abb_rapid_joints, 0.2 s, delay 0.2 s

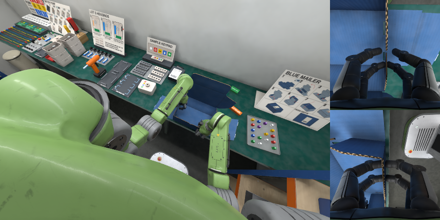R joints -17 -38 63 79 147 117 -22, 398 -73 44, 11 14 -98, -99 0 -11, 0, tips 19 -7 129, 18 7 129, -18 7 129, -18 -8 129. L joints -10 -7 52 60 49 -133 -32, 501 127 57, 0 0 -100, 1 100 0, 20, tips 18 22 141, 18 -14 142, -18 -4 142, -18 10 143. Torso joints 736. Base. Camera 84 30 764, 42 22 -88, 46 -89 0
T_ROB_R: MoveAbsJ [-16.9,-37.7,62.9,78.6,146.6,117.5,-22.1], vmax, fine, tool0;
T_ROB_R: g_MoveTo 0.0;
T_ROB_R: Set_thumb [18.5,-7.4,129.2];
T_ROB_R: Set_index [18.4,7.0,128.7];
T_ROB_R: Set_middle [-18.4,6.6,128.7];
T_ROB_R: Set_ring [-18.4,-8.2,129.4];
T_ROB_L: MoveAbsJ [-9.6,-6.8,52.3,59.6,48.9,-133.2,-31.9], vmax, fine, tool0;
T_ROB_L: g_MoveTo 20.2;
T_ROB_L: Set_thumb [18.4,22.0,140.7];
T_ROB_L: Set_index [18.4,-14.2,142.2];
T_ROB_L: Set_middle [-18.4,-4.3,141.6];
T_ROB_L: Set_ring [-18.4,10.0,143.0];
Set_torso [736.1];
Set_base [0.0,0.0,0.0];

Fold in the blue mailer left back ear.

T_ROB_R: MoveAbsJ [-16.9,-37.1,62.0,77.8,147.1,116.4,-22.0], vmax, fine, tool0;
T_ROB_R: Set_thumb [18.5,8.0,118.0];
T_ROB_R: Set_index [18.4,-16.7,110.8];
T_ROB_R: Set_middle [-18.4,-16.1,111.5];
T_ROB_R: Set_ring [-18.4,16.5,111.0];
T_ROB_L: MoveAbsJ [-9.6,-3.6,52.1,51.5,53.2,-137.5,-28.5], vmax, fine, tool0;
T_ROB_L: Set_thumb [18.2,21.6,140.1];
T_ROB_L: Set_index [18.4,-13.5,141.7];
T_ROB_L: Set_middle [-18.4,3.7,138.4];
T_ROB_L: Set_ring [-18.4,0.1,139.5];
Set_torso [735.3];
